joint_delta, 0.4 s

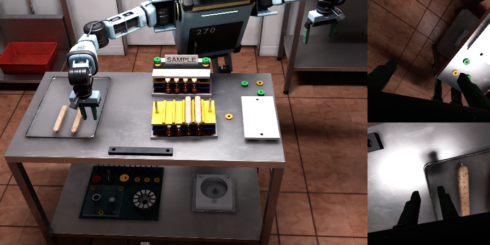R joints 109 73 -82 63 -92 93 5, 479 -641 95, -1 0 -100, -26 -97 0, 32. L joints 140 60 -88 102 108 -110 49, 452 343 292, 1 0 -100, 7 -100 0, 110. Torso joints 427. Base. Camera 1788 -500 1228, -71 14 -69, 22 98 -3

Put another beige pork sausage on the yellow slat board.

R473496506343498469350500 B500500500
